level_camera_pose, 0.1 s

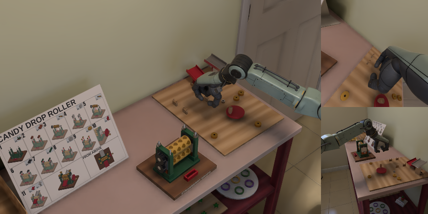R 177 1241 1454, -1 100 0, -69 -1 72, 11, tips 22 35 129, 23 78 131, 8 53 89, -13 48 80. Base. Camera 1358, 0 66 75, 100 0 0
R544810614499600500431499572011t500500500i500500500m500500500r500500500 B500500500

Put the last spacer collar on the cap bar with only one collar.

R551814624499600500446499584011r500500499
